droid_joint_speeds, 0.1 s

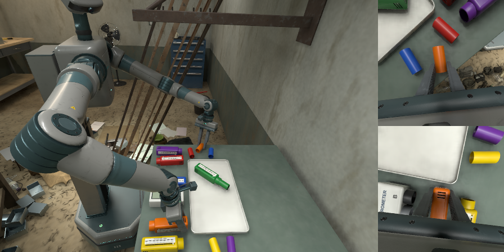R joints 2 95 -49 109 -118 32 43, 387 -621 22, 26 -3 -97, -15 -99 -1, 39. L joints 60 -8 -71 52 -113 85 -80, 608 -160 20, -18 -18 -97, -72 70 0, 29. Torso joints 791. Camera 279 -1028 759, 22 81 -54, 97 -24 4

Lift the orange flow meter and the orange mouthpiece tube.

[0.05, 0.32, 0.02, 0.21, 0.25, -0.02, -0.04, 0.77, 0.09, 0.08, 0.23, 0.31, 0.04, 0.30, 0.24, 0.85, -0.003]
